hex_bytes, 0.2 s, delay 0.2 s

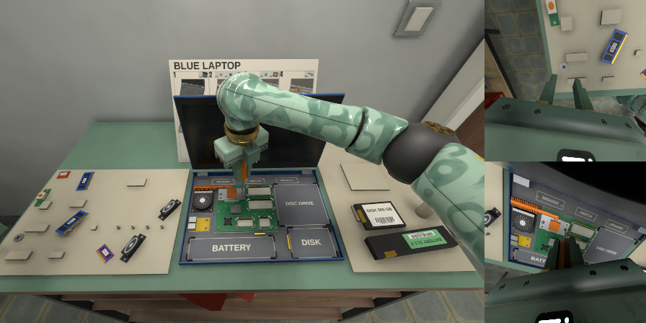R 0 407 334, 1 100 -1, 83 0 57, 16. L -535 426 205, 0 100 0, 96 0 -28, 32. Base. Head -1 47. Camera 508, 0 73 68, 100 0 0

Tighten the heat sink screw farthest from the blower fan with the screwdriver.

8018168008127FFD57E7F800800800800800800B6A800800800800800
